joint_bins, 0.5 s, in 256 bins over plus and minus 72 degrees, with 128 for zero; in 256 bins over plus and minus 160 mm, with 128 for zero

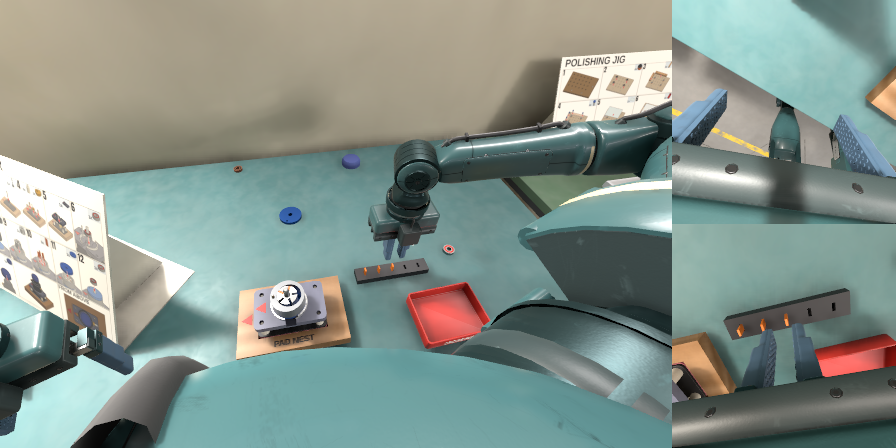R joints 78 77 -97 129 76 -78 73, 324 -307 76, 0 -1 -100, -34 -94 1, 18. L joints 102 58 -106 135 -90 81 -104, 318 200 154, -1 0 -100, 0 -100 0, 110. Torso joints 462. Base. Head -30 48. Camera 97 -40 528, 58 -33 -74, -50 -87 0

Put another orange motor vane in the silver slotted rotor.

127 128 128 127 127 128 127 42 128 128 128 128 128 128 128 255 128 128 128 128 128 128
